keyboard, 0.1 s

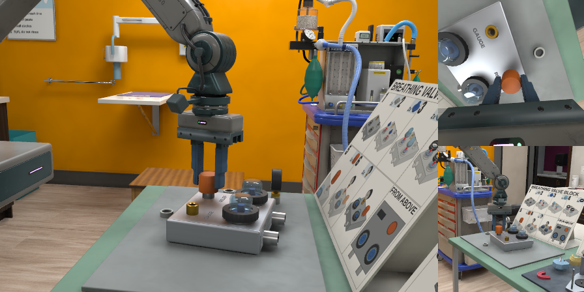R -13 208 730, 0 100 0, -85 0 52, 35. Base. Camera 290, 1 20 98, 100 -3 0

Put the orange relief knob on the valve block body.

> e12 x5
